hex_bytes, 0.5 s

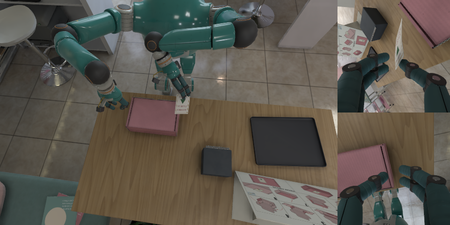R -252 702 310, -5 100 -3, -96 -4 27, 18, tips 0 -18 145, 12 17 147, -12 17 146. L 24 698 358, 45 73 -52, -36 67 64, 16, tips 0 17 146, 12 -16 146, -12 -16 147. Base. Camera 891, -5 93 37, 100 5 0

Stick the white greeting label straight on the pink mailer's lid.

8F064F8077FC7AD71CDB2800800800800800800800800800ABA8E26E09A28B8B7EDF58007FF7F4800800800800800800800800800
